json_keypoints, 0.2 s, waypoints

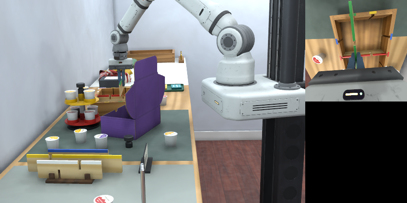R 460 -447 126, 0 1 -100, 98 -17 0, 4. Base. Camera 619 1427 509, -16 -96 -25, -98 17 -3
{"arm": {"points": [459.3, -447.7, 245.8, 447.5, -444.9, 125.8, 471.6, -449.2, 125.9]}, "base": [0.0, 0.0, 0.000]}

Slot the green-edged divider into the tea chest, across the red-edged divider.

{"arm": {"points": [458.7, -456.6, 235.6, 449.0, -454.7, 115.6, 469.0, -458.2, 115.6]}, "base": [0.1, 0.0, 0.000]}
